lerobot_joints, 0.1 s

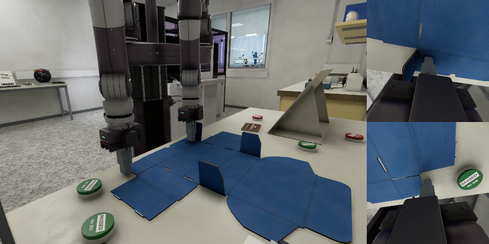R joints 25 57 38 87 2 -3 -40, 346 -322 19, 0 0 -100, 23 -97 0, 0. L joints -47 66 20 100 2 -6 58, 277 -39 22, 0 1 -100, 23 -97 -1, 0. Torso joints 836. Base. Camera 809 -464 283, -77 57 -28, 59 80 -2
{"right_j1.pos": 24.9, "right_j2.pos": 57.3, "right_j3.pos": 38.1, "right_j4.pos": 86.8, "right_j5.pos": 2.1, "right_j6.pos": -2.6, "right_j7.pos": -40.5, "right_grip.pos": 0, "left_j1.pos": -46.6, "left_j2.pos": 66.5, "left_j3.pos": 19.7, "left_j4.pos": 99.5, "left_j5.pos": 2.5, "left_j6.pos": -5.6, "left_j7.pos": 57.7, "left_grip.pos": 0, "t1.pos": 835.7, "forward.pos": 0.0, "left.pos": 0.0, "turn_left.pos": 0.0}

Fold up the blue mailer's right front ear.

{"right_j1.pos": 24.3, "right_j2.pos": 58.9, "right_j3.pos": 37.3, "right_j4.pos": 86.6, "right_j5.pos": 5.4, "right_j6.pos": -3.3, "right_j7.pos": -43.2, "right_grip.pos": 0, "left_j1.pos": -46.7, "left_j2.pos": 67.7, "left_j3.pos": 19.9, "left_j4.pos": 98.5, "left_j5.pos": 2.9, "left_j6.pos": -6.0, "left_j7.pos": 57.3, "left_grip.pos": 0, "t1.pos": 835.8, "forward.pos": 0.2, "left.pos": -0.1, "turn_left.pos": 0.0}
